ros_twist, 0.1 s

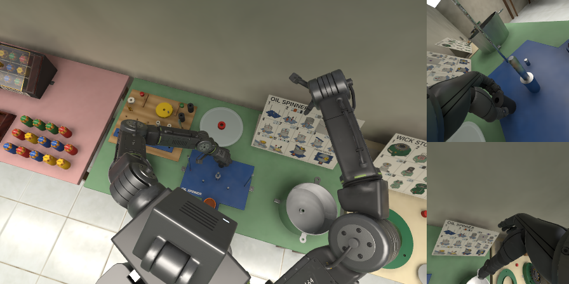R 591 34 1417, 0 0 -100, 100 0 0, 81, tips 13 -10 103, 18 89 104, 3 90 105, -11 90 102, -24 88 86. L 413 186 854, 0 -2 -100, -49 87 -2, 24, tips 12 -20 104, 20 -56 106, 5 -57 105, -9 -36 47, -18 -35 43. Base. Camera 105 -12 2055, 27 23 -93, 71 -70 3

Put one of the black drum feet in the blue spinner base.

right_twist: {linear: {x: 0.000, y: 0.000, z: 0.000}, angular: {x: 0.00, y: 0.00, z: 0.00}}
right_gripper: {position: 0.081}
right_thumb: {thumb_x: 0.000, thumb_y: 0.000, thumb_z: 0.000}
right_index: {index_x: 0.000, index_y: 0.000, index_z: 0.000}
right_middle: {middle_x: 0.000, middle_y: 0.000, middle_z: 0.000}
right_ring: {ring_x: 0.000, ring_y: 0.000, ring_z: 0.000}
right_little: {little_x: 0.000, little_y: 0.000, little_z: 0.000}
left_twist: {linear: {x: 0.001, y: 0.000, z: 0.016}, angular: {x: 0.00, y: 0.00, z: 0.00}}
left_gripper: {position: 0.025}
left_thumb: {thumb_x: -0.001, thumb_y: 0.015, thumb_z: 0.001}
left_index: {index_x: 0.000, index_y: -0.017, index_z: 0.002}
left_middle: {middle_x: 0.000, middle_y: -0.017, middle_z: 0.000}
left_ring: {ring_x: 0.000, ring_y: 0.000, ring_z: 0.000}
left_little: {little_x: 0.000, little_y: 0.000, little_z: 0.000}
cmd_vel: {linear: {x: 0.000, y: 0.000}, angular: {z: 0.00}}
